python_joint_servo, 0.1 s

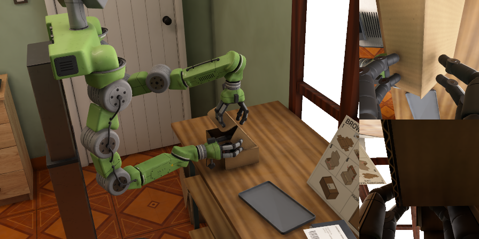R joints -22 -23 19 92 -87 -28 12, 574 -104 888, 100 -2 -1, 2 100 0, 0, tips 19 -8 145, 18 4 145, -18 6 145, -18 -6 145. L joints -26 32 60 17 61 -147 -94, 563 -49 970, -8 0 -100, 100 -1 -8, 60, tips 19 37 146, 18 -39 147, -18 -39 147, -18 37 146. Torso joints 676. Base. Camera -29 -1564 1842, 21 86 -46, 96 -28 -8
right.servo_j([-0.393, -0.405, 0.328, 1.614, -1.517, -0.482, 0.203])
right.gripper.move(0.000)
right.move_thumb(0.019, -0.008, 0.145)
right.move_index(0.018, 0.004, 0.145)
right.move_middle(-0.018, 0.006, 0.145)
right.move_ring(-0.018, -0.006, 0.145)
left.servo_j([-0.458, 0.558, 1.043, 0.290, 1.067, -2.563, -1.649])
left.gripper.move(0.060)
left.move_thumb(0.019, 0.037, 0.146)
left.move_index(0.018, -0.039, 0.147)
left.move_middle(-0.018, -0.039, 0.147)
left.move_ring(-0.018, 0.037, 0.146)
torso.move(0.676)
base.move(0.000, 0.000, 0.000)

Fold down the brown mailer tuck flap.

right.servo_j([-0.393, -0.411, 0.337, 1.613, -1.501, -0.481, 0.186])
right.move_thumb(0.019, 0.014, 0.132)
right.move_index(0.018, -0.026, 0.126)
right.move_middle(-0.018, -0.028, 0.120)
right.move_ring(-0.018, 0.028, 0.121)
left.servo_j([-0.455, 0.556, 1.007, 0.318, 1.045, -2.537, -1.673])
left.gripper.move(0.039)
left.move_thumb(0.019, 0.026, 0.144)
left.move_index(0.018, -0.021, 0.144)
left.move_middle(-0.018, -0.021, 0.144)
left.move_ring(-0.018, 0.021, 0.143)
